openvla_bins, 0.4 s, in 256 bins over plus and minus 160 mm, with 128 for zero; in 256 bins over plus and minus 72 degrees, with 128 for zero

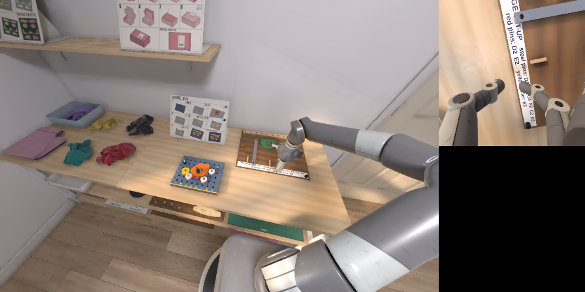R 328 111 820, -6 66 75, 46 -65 61, 26, tips 0 -26 176, 30 124 157, 0 23 178, -30 125 157. Base. Camera 759, 0 -69 -72

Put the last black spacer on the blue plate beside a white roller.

206 136 123 129 128 128 43 128 128 128 128 128 128 128 128 128 128 128 128 128 128 128
